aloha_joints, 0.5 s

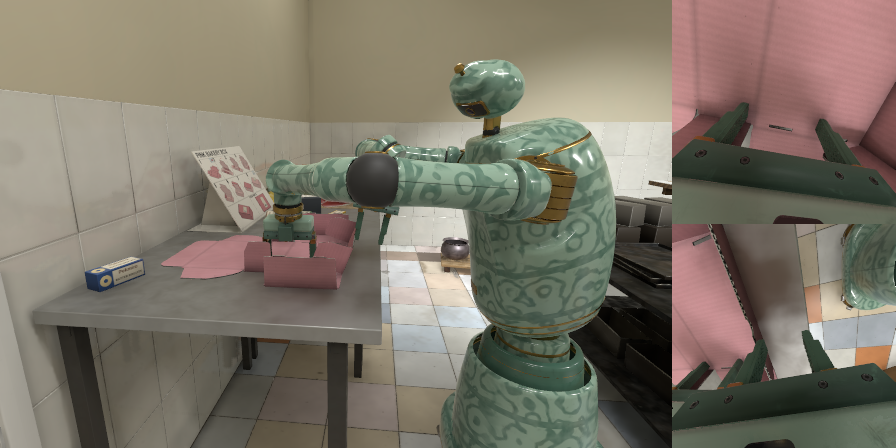R joints 115 6 -86 110 -131 117 154, 440 39 869, 18 -1 -98, -98 -1 -18, 50. L joints 115 24 -101 77 -108 95 -66, 626 113 815, 0 -8 -100, -100 -1 0, 94. Torso joints 147. Base. Camera 427 942 1131, 10 -96 -25, -99 -11 0
[2.015, 0.414, -1.761, 1.352, -1.884, 1.662, -1.151, 0.86, 2.012, 0.104, -1.503, 1.913, -2.290, 2.034, 2.687, 0.45, 0.147, 0.000, 0.000, 0.000]

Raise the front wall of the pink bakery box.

[1.992, 0.415, -1.765, 1.353, -1.885, 1.644, -1.154, 0.86, 1.998, 0.119, -1.531, 1.929, -2.339, 2.007, 2.706, 0.46, 0.145, 0.000, 0.000, 0.000]
